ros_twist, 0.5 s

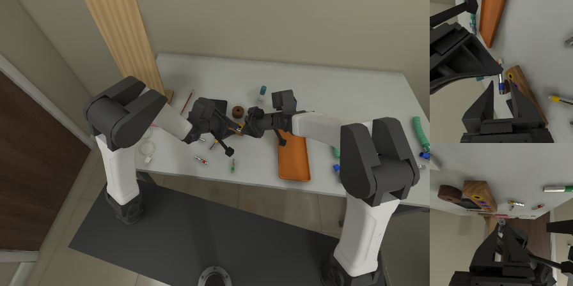R 458 27 97, 9 82 -56, -99 11 0, 11. L 456 61 102, 67 -49 -56, -46 32 -83, 32. Camera 18 19 730, 49 14 -86, 28 -96 0

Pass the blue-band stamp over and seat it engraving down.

right_twist: {linear: {x: 0.000, y: 0.000, z: 0.000}, angular: {x: 0.00, y: 0.00, z: 0.00}}
right_gripper: {position: 0.001}
left_twist: {linear: {x: 0.011, y: -0.012, z: -0.010}, angular: {x: 0.00, y: 0.00, z: 0.00}}
left_gripper: {position: 0.032}
